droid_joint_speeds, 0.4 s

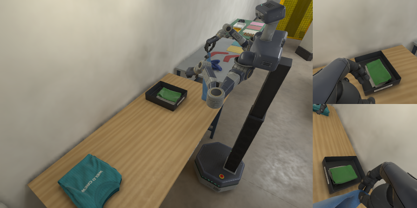R joints 72 72 -58 108 88 -83 -10, 444 -252 1330, 7 5 -100, 76 65 9, 2, tips 15 41 122, 23 57 125, 6 57 124, -10 43 56, -22 42 51. L joints 75 80 -89 127 66 -53 67, 413 138 1269, 0 -50 -86, -100 0 0, 36, tips 15 -21 124, 24 -72 125, 6 -72 125, -10 -40 66, -22 -39 60. Torso joints 835. Base. Camera -22 1301 1987, 43 -63 -64, -83 -56 0

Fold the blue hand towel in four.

[0.01, 0.01, 0.01, 0.09, 0.00, -0.01, 0.07, 1.00, 0.000, 0.000, 0.000, 0.000, 0.000, 0.000, 0.000, 0.000, 0.000, 0.000, 0.000, 0.000, 0.000, 0.000, 0.000, 0.10, 0.00, 0.00, 0.05, 0.04, 0.02, -0.06, 0.63, 0.000, 0.000, 0.000, 0.000, 0.000, 0.000, 0.000, 0.000, 0.000, 0.000, 0.000, 0.000, 0.000, 0.000, 0.000, 0.000, 0.004, 0.094, -0.002]
